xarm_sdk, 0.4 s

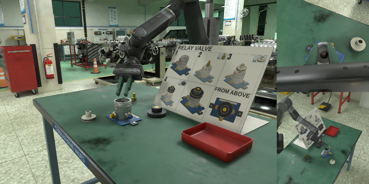R 631 -305 906, 74 -4 -67, -5 -100 0, 21. Camera 1350 -21 1111, -92 -28 -26, -29 96 -3
arm.set_servo_cartesian([631.0, -305.3, 906.2, 179.9, -47.7, -2.6])
arm.set_gripper_position(159)

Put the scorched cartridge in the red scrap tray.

arm.set_servo_cartesian([629.9, -305.3, 889.1, 180.0, -47.6, -2.2])
